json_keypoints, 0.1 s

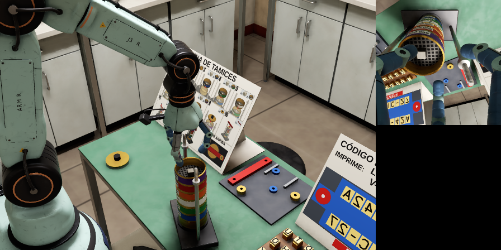R 338 -100 245, 1 -1 -100, 83 56 0, 66, tips 0 -40 147, 36 21 147, -35 20 147. Base. Camera -131 -763 922, 47 65 -59, 79 -61 -4
{"arm": {"points": [337.1, -98.7, 364.6, 302.1, -124.2, 244.8, 373.3, -76.5, 244.5], "thumb": [0.0, -40.2, 146.7], "index": [36.1, 20.9, 146.9], "middle": [-35.3, 20.3, 146.5]}, "base": [0.0, 0.0, 0.000]}

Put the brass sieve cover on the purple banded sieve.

{"arm": {"points": [347.8, -53.3, 367.9, 322.3, -72.4, 247.9, 374.9, -36.4, 247.9], "thumb": [0.0, -28.6, 146.7], "index": [25.0, 14.8, 146.9], "middle": [-25.3, 14.3, 146.5]}, "base": [-0.1, 0.1, 0.000]}
